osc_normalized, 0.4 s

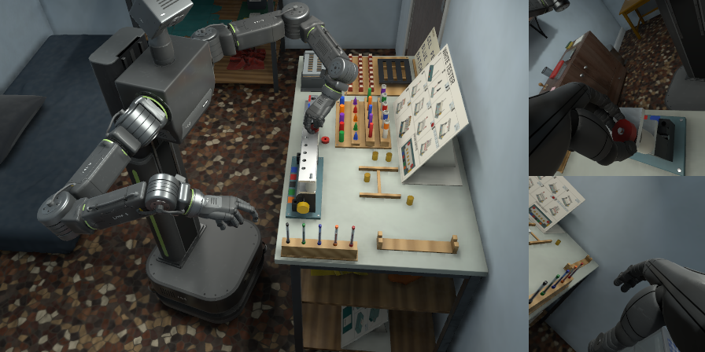R 442 -373 291, 31 14 -94, 85 40 34, 71, tips 13 -3 105, 20 81 105, 5 81 106, -8 34 56, -18 33 50. L 467 135 175, -1 0 -100, 52 86 -1, 25, tips 15 -20 105, 18 -59 106, 3 -55 106, -9 -36 47, -18 -35 43. Base. Camera 831 -978 1190, -31 62 -72, 92 38 -7

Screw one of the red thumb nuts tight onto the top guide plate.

[-0.002, 0.001, 0.001, 0.000, 0.000, 0.000, -0.78, 0.000, 0.000, 0.000, 0.000, 0.000, 0.000, 0.000, 0.000, 0.000, 0.000, 0.000, 0.000, 0.000, 0.000, 0.000, -0.003, 0.029, 0.155, 0.000, -0.007, 0.027, 0.12, -0.003, 0.034, -0.003, 0.006, -0.033, 0.000, 0.004, -0.055, 0.000, 0.001, 0.002, 0.016, -0.002, 0.000, 0.016, 0.000, 0.000, 0.000]
